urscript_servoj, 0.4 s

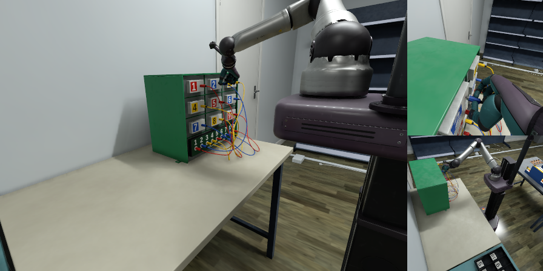R joints 71 60 75 102 66 -72 -37, 577 -290 353, 51 -6 -86, -5 -100 4, 1, tips 17 35 106, 19 56 108, 7 45 62, -10 43 56, -22 42 51. Torso joints 865. Base. Camera -9 576 418, 61 -73 -31, -77 -63 -3
servoj([1.2404, 1.0522, 1.3025, 1.7830, 1.1535, -1.2511, -0.6455])
rq_move(253)
set_thumb([0.017, 0.035, 0.106])
set_index([0.019, 0.056, 0.108])
set_middle([0.007, 0.045, 0.062])
set_ring([-0.010, 0.043, 0.056])
set_little([-0.022, 0.042, 0.051])
set_torso([0.865])
set_base([0.000, 0.000, 0.0000])

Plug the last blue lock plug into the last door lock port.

servoj([1.2788, 1.0366, 1.3133, 1.8274, 1.1524, -1.2418, -0.6345])
rq_move(255)
set_thumb([0.021, 0.049, 0.098])
set_index([0.021, 0.042, 0.098])
set_middle([0.007, 0.044, 0.063])
set_ring([-0.010, 0.042, 0.056])
set_little([-0.021, 0.041, 0.052])
set_base([0.000, 0.000, 0.0009])
